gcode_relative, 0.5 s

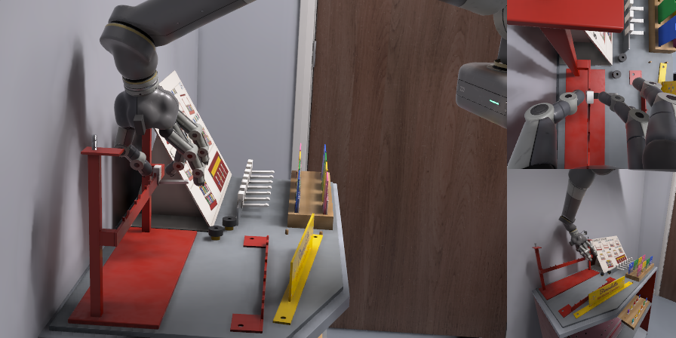R 699 -151 173, -18 -38 -91, -96 27 8, 24, tips 0 -25 176, 30 80 178, 0 22 178, -30 80 178. Base. Camera 775 1270 564, -17 -95 -27, -99 17 4

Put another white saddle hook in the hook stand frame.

G91 G1 X-16.8 Y4.0 Z30.7 A0.0 B0.0 C0.0 S23.6
